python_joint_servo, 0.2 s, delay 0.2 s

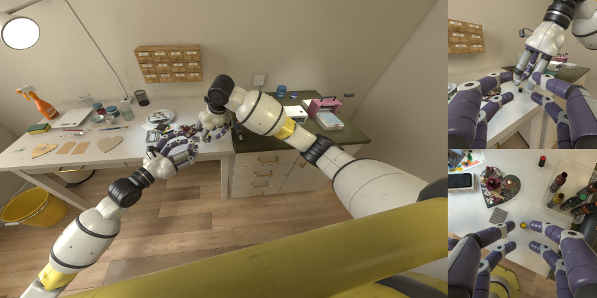R joints 63 19 -54 97 -131 100 -50, 805 -86 60, 36 12 -93, 31 -95 0, 33, tips 29 -29 235, 29 29 235, -29 29 235, -29 -29 235. L joints 16 32 -35 122 -146 22 -86, 715 41 113, 68 -73 0, -73 -68 0, 46, tips 29 36 235, 29 -36 234, -29 -36 234, -29 35 234. Torso joints 519. Camera 149 -17 634, 67 -15 -73, -21 -98 0
right.servo_j([1.091, 0.336, -0.948, 1.700, -2.288, 1.748, -0.865])
right.gripper.move(0.033)
right.move_thumb(0.029, -0.029, 0.235)
right.move_index(0.029, 0.029, 0.235)
right.move_middle(-0.029, 0.029, 0.235)
right.move_ring(-0.029, -0.029, 0.235)
left.servo_j([0.279, 0.558, -0.617, 2.124, -2.548, 0.377, -1.507])
left.gripper.move(0.046)
left.move_thumb(0.029, 0.036, 0.235)
left.move_index(0.029, -0.036, 0.234)
left.move_middle(-0.029, -0.036, 0.234)
left.move_ring(-0.029, 0.035, 0.234)
torso.move(0.519)

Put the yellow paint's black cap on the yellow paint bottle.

right.servo_j([1.115, 0.318, -0.956, 1.643, -2.243, 1.771, -0.878])
right.move_index(0.029, 0.030, 0.235)
right.move_middle(-0.029, 0.030, 0.235)
left.servo_j([0.279, 0.559, -0.617, 2.124, -2.547, 0.376, -1.507])
left.move_index(0.029, -0.036, 0.235)
left.move_middle(-0.029, -0.036, 0.235)
left.move_ring(-0.029, 0.036, 0.235)
